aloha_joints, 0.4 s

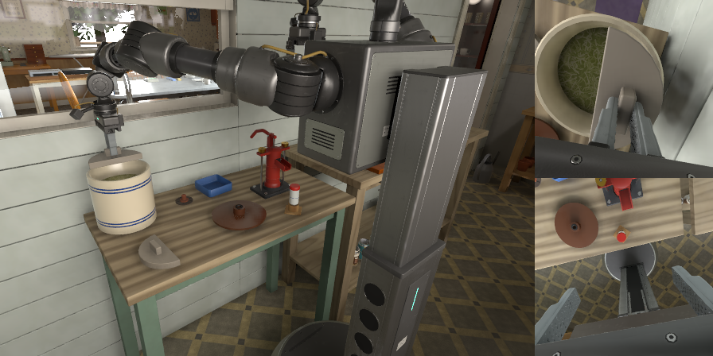R joints 141 6 -89 118 -66 46 -147, 317 -13 497, 0 0 -100, 0 -100 0, 110. L joints 103 32 -132 43 -73 33 12, 637 505 243, 0 0 -100, 100 2 0, 16. Torso joints 821. Base. Camera -436 724 617, 71 -57 -42, -61 -79 3
[1.792, 0.566, -2.309, 0.745, -1.269, 0.572, 0.217, 0.14, 2.459, 0.112, -1.551, 2.066, -1.152, 0.812, -2.565, 1.00, 0.821, 0.000, 0.000, 0.000]

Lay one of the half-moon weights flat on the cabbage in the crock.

[1.738, 0.598, -2.258, 0.787, -1.214, 0.509, 0.247, 0.00, 2.459, 0.113, -1.550, 2.069, -1.151, 0.811, -2.563, 1.00, 0.821, 0.000, 0.000, 0.000]
